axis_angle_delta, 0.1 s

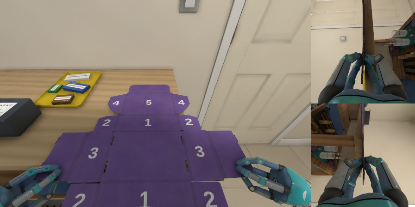R 307 -219 5, 42 91 0, 62 -29 73, 2, tips 0 -7 123, 9 0 123, 0 9 123, -7 0 123. L 296 254 3, 71 -70 2, -47 -49 -73, 2, tips 0 7 122, 8 0 123, 0 -9 123, -7 0 123. Base. Head 0 40. Camera 160 0 349, 76 0 -65, 0 -100 0

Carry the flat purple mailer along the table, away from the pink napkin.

right position: 0.0 0.0 0.0; rotation: 0.55 -0.82 -0.14 0.1; gripper: 0.5; thumb: 0.0 -0.2 0.0; index: 0.3 0.0 0.0; middle: 0.0 0.3 0.0; ring: -0.3 0.0 0.0
left position: 0.0 0.0 0.0; rotation: 0.15 -0.92 0.36 0.1; gripper: 0.6; thumb: 0.0 0.2 0.0; index: 0.3 0.0 0.0; middle: 0.0 -0.3 0.0; ring: -0.3 0.0 0.0
base: 0.0 0.0 0.0
